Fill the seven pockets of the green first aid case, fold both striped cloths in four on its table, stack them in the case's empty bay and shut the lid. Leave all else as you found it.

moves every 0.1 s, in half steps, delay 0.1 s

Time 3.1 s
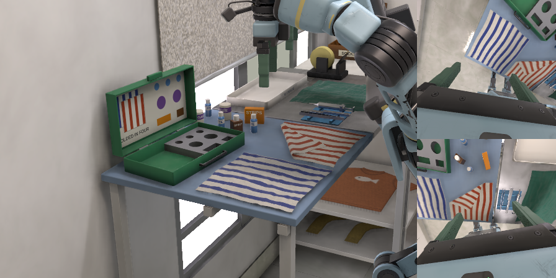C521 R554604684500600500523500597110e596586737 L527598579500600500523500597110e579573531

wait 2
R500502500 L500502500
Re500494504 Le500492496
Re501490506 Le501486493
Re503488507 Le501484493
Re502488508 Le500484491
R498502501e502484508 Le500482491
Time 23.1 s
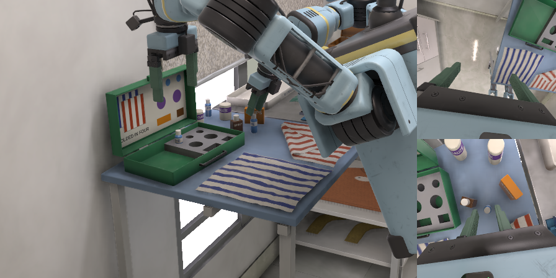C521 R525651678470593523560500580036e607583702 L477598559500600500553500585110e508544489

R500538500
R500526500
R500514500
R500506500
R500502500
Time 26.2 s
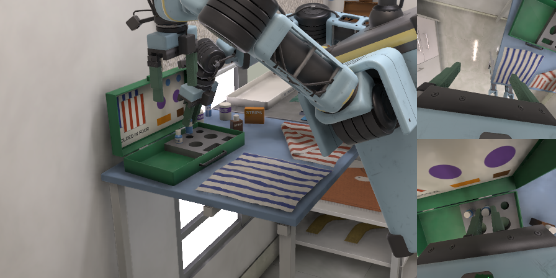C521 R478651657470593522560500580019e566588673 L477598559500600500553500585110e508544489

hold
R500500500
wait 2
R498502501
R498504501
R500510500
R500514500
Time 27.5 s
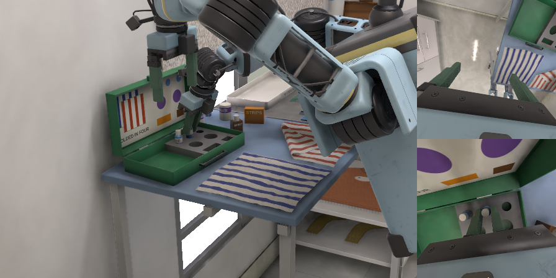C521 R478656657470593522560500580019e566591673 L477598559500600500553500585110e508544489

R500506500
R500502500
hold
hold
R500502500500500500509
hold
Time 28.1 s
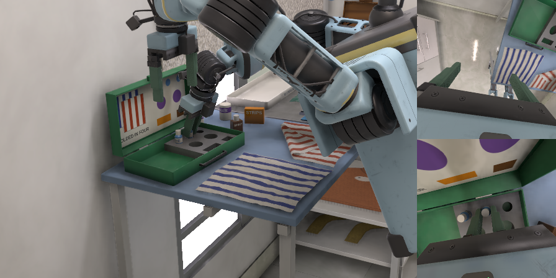C521 R478658657470593523560500580019e565592673 L477598559500600500553500585110e508544489

hold
hold
R500490500
R500474500
R506456504
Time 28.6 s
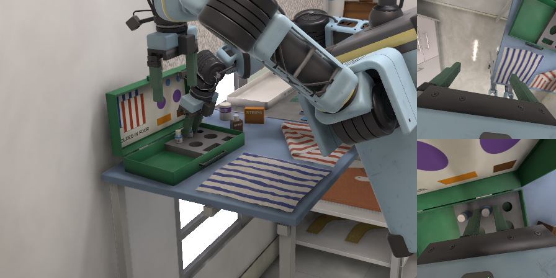C521 R478657657470593523560500580028e565592673 L477598559500600500553500585110e508544489

R518442509
R539448522
R565472536e554466554
R577494550
R575502562
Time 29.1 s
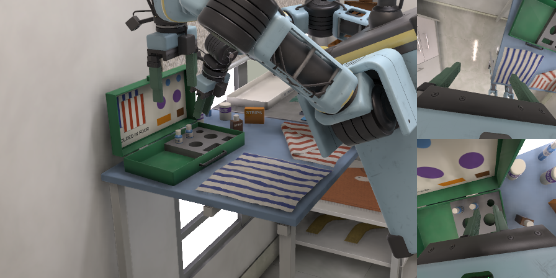C521 R489646664470593523560500580028e573584681 L477598559500600500553500585110e508544489

R559504574500500500510
R536508587
R513508593
R497508597
R484508598
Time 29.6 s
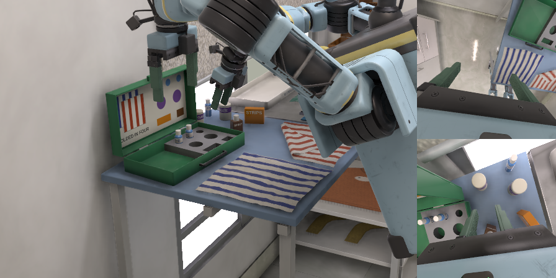C521 R500647687470593523560500580038e589584694 L477597559500600500553500585110e508544489

R477506597
R474506591
R475506584500500500500
R479506569
R485502549
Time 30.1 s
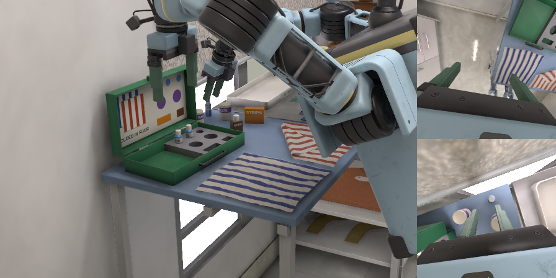C521 R493649712470593522560500580038e587590693 L477598559500600500553500585110e508544489

R492500526
R495500509
hold
hold
hold
hold
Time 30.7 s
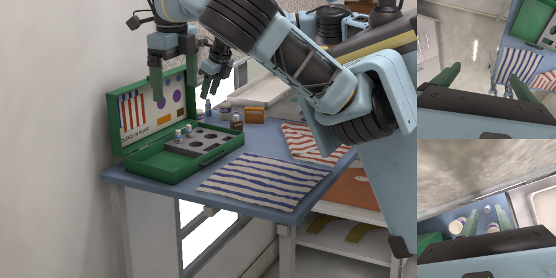C521 R491649717470593522560500580038e584592691 L477598559500600500553500585110e508544489

R500510500
R498522501500502500500
R498532501
R498536501
R499532498
R499524498
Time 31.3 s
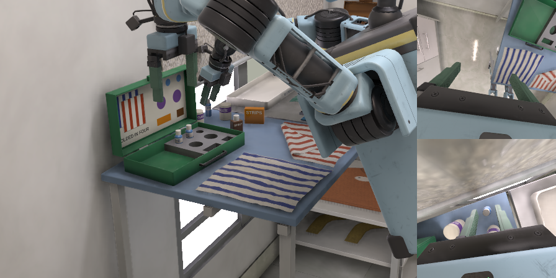C521 R491655717470593523561500580038e583595691 L477598559500600500553500585110e508544489

R500512500
R500506500
R500502500
hold
R500500500499500498479
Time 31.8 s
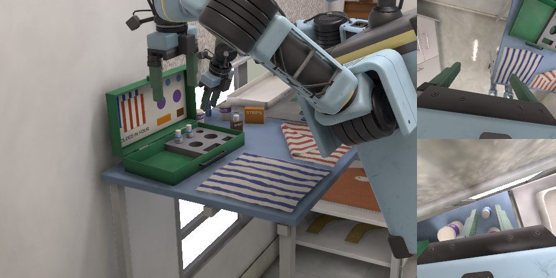C521 R491659717470593523561500580038e583597691 L477598559500600500553500585110e508544489

hold
R500500500500500500500
hold
R500498500
R500482500
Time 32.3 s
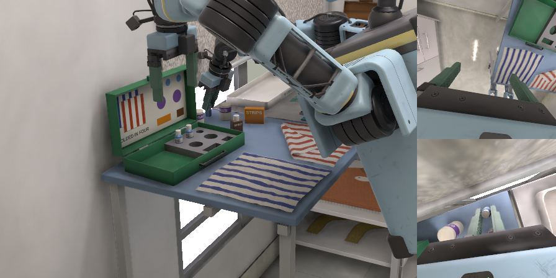C521 R491659717470593522560500580019e582597691 L477598559500600500553500585110e508544489

R499460498
R502438495
R505426487e512454503
R516438459
R530460431
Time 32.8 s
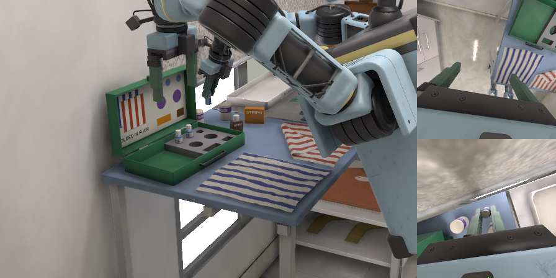C521 R491647716470593523560500580019e584590691 L477597559500600500553500585110e508544489

R537484414
R537494405
R535500400500500500500
R526500400
R500504401e476484482
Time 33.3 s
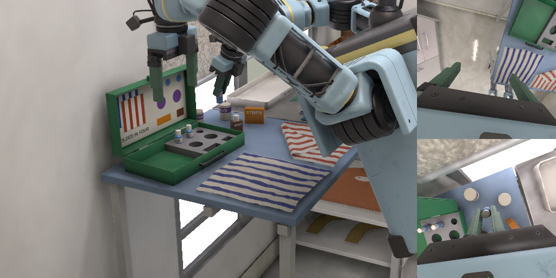C521 R501641692470593523560500580019e593582696 L477598559500600500553500585110e508544489

R471504405
R441504426
R423508448
R432522468
R456536481
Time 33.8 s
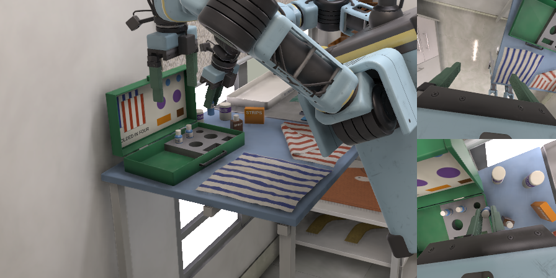C521 R491642670471593523561499580019e579582686 L477598559500600500553500585110e508544489

R479540492
R495536498
R501522502
hold
hold
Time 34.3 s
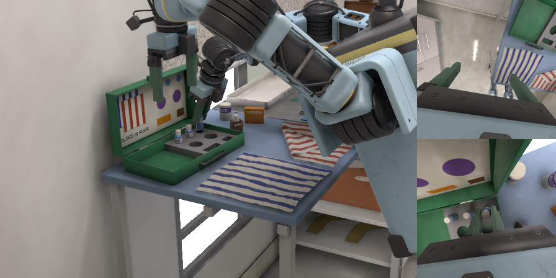C521 R485651667471593523560500580019e573587681 L477598559500600500553500585110e508544489

hold
hold
R499504498
R497508499
R498512501
R500514500
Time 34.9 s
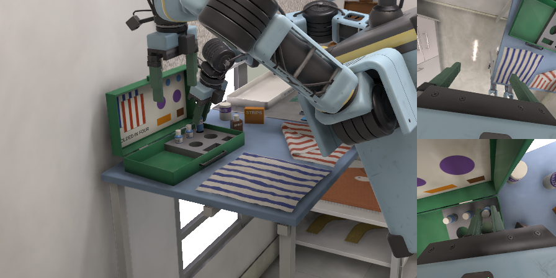C521 R485652667471593523560500580019e573588681 L477598559500600500553500585110e508544489

R500516500
R500516500
R500518500
R499518498
R500512500
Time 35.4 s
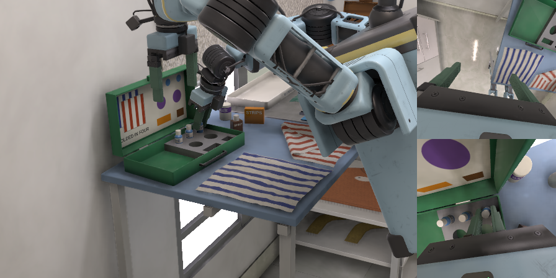C521 R485657667471593523560500580019e572590681 L477598559500600500553500585110e508544489

R500504500
R500502500
hold
hold
R500502500500500500509
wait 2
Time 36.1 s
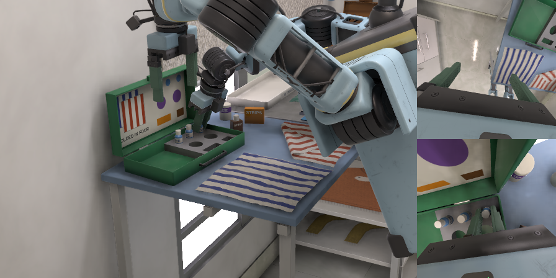C521 R485658667470593523560500580022e572591681 L477598559500600500553500585110e508544489

hold
R500488500
R500470500
R507452501500502500500
R520440504496506497500
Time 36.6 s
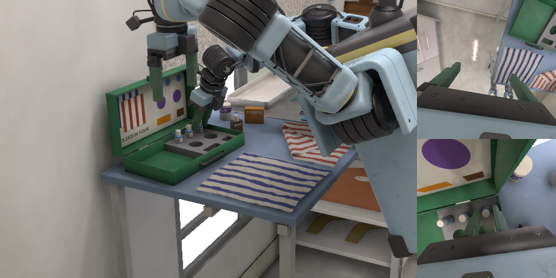C521 R485655667470593523560500580028e572590681 L477598559500600500553500585110e508544489

R543450511489518492521
R568476513476536482500e529482524
R583498516469548477500e533494529
R588508518469550477500e540502534
R577508515475542479500
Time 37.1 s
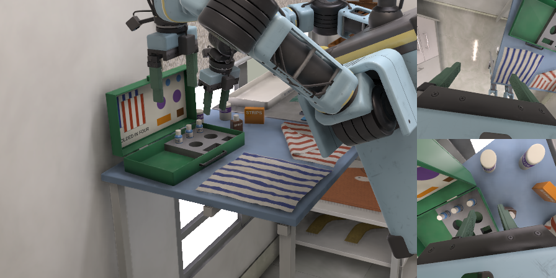C521 R499646670486598513578503562049e580584687 L477598559500600500553500585110e508544489

R557508509482528484500
R532504503489516492500
R512502501496508495500
hold
hold
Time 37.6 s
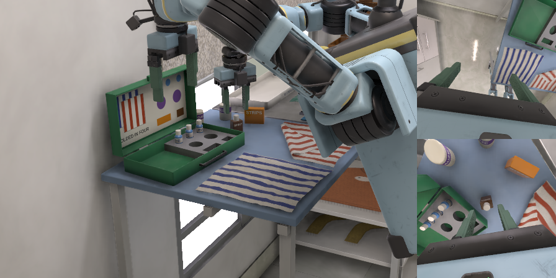C521 R512647673500600500591500541049e587585692 L478597559500600500553500585110e508544489

hold
hold
R501512502
R501526502498500501500
R501538502
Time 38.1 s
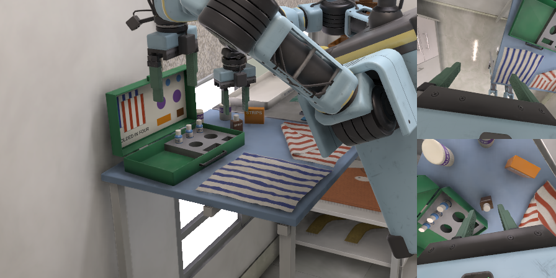C521 R512649673500600500591500541049e586585692 L477597559500600500553500585110e508544489

R499542503
R500536500
R500526500
R500516500
R500508500500500500479
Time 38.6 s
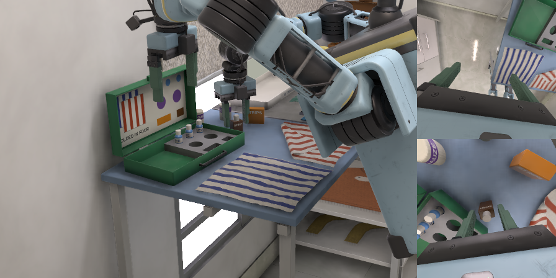C521 R512658673500600499591500541049e586591693 L477598559500600500553500585110e508544489

hold
hold
hold
R500496500
R500484500
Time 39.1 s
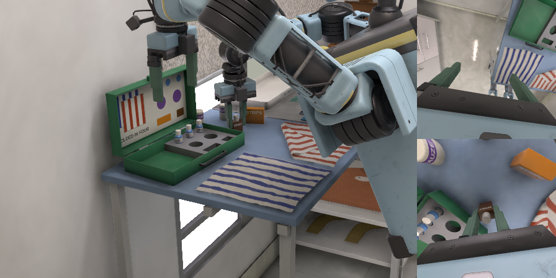C521 R512659673500600499591500541031e586591693 L477598559500600500553500585110e508544489

R500466500
R497448495
R495438485500496500500
R488448466500478500500
R483472449500458500500
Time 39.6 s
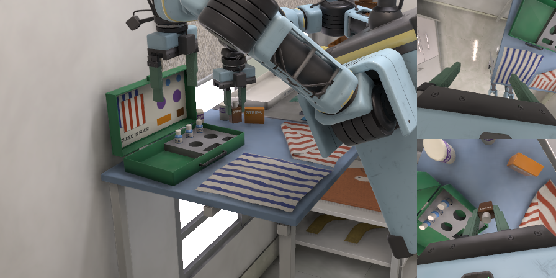C521 R511647670499600500590501544031e586586692 L477597559500600500553500585110e508544489

R477490431500448500500
R476502425500446500500e461496468
R481512440500456500500
R486520460500470500500
R493528481500486500500
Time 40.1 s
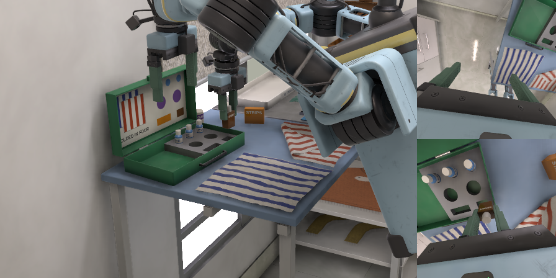C521 R506646654500600500562500578031e577585685 L477598559500600500553500585110e508544489

R497528493500496500500
R501518497
hold
hold
hold
hold
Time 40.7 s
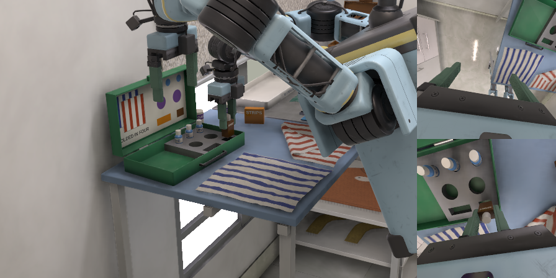C521 R506651652500600500559500581031e576588684 L477597559500600500553500585110e508544489

R499504498500502500500
R498510496
R498514496
R499514498
R500516500
R500516500
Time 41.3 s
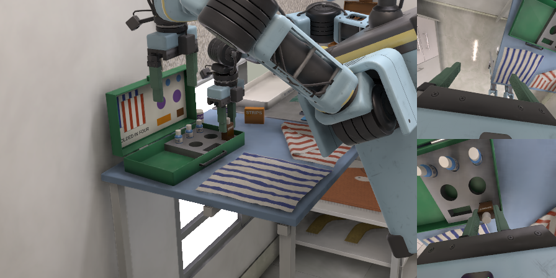C521 R505653651500600500560500580031e575589684 L477598559500600500553500585110e508544489

R500516500
R499516498
R500512500
R500506500
hold
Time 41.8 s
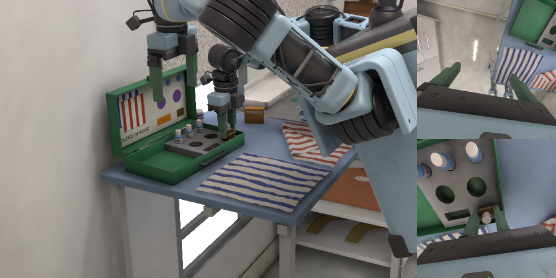C521 R505658651500600500559500580031e575591684 L477598559500600500553500585110e508544489

hold
R500500500
hold
R500500500500500500509
hold
hold
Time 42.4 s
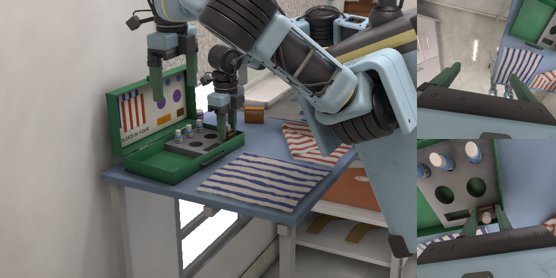C521 R505658651500600500559500580040e575591684 L477598559500600500553500585110e508544489

hold
R500498500
R500484500
R501466502
R501446506
R499438516500500500515
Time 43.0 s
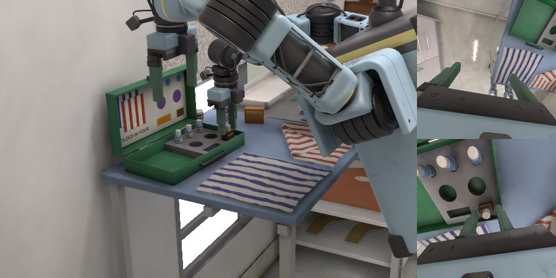C521 R505653651500600500559500580040e575590684 L477598559500600500553500585110e508544489

R500456547501502502500
R502482576504502505500
R501500592504500505500e532496525
R501508597504500505500
R501512597504500505500
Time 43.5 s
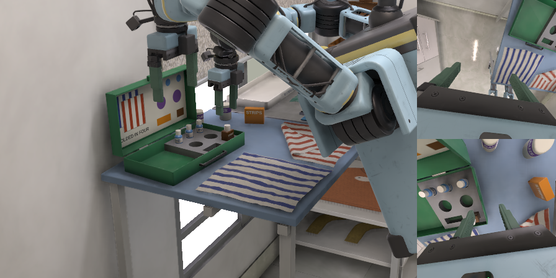C521 R505645669496600502560500580055e581585688 L477598559500600500553500585110e508544489

R501512597505500506500
R501512597505500506500
R503512596504500505500
R502512590504500505500
R500510580504502505500
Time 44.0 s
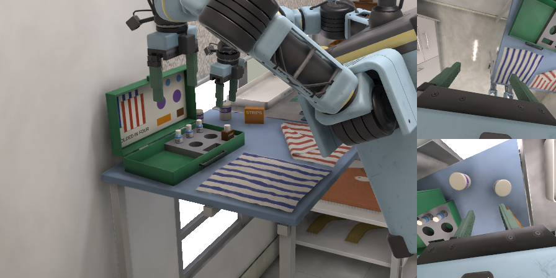C521 R505649696491599506560500580055e587589693 L477597559500600500553500585110e508544489

R501508559504502503500
R500504538504500503500
R500502518
hold
R500500500
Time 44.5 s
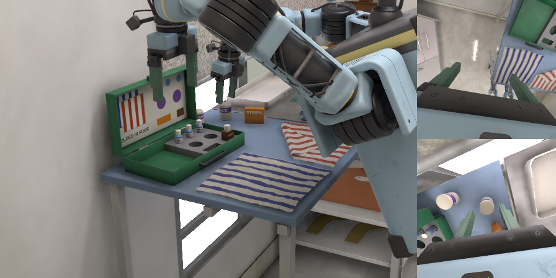C521 R505650707489599509560500580055e588591694 L477598559500600500553500585110e508544489

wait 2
R498514501
R496528502500498500500
R498532501
R500528500500500500475
R500518500
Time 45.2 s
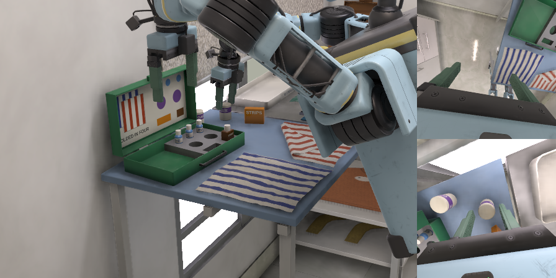C521 R505656708489599508560500580055e587594694 L477598559500600500553500585110e508544489

R500510500
R500504500
R500504500
hold
hold
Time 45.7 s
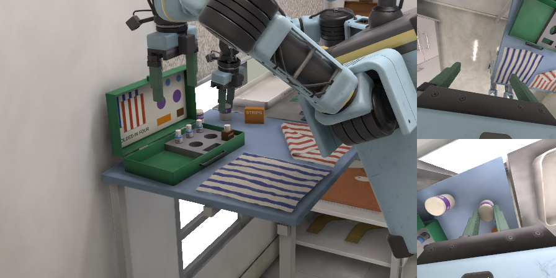C521 R505658708489599508560500580030e587595694 L477598559500600500553500585110e508544489

R500484500
R500464500
R500442500
R500428496
R499428478e500458496
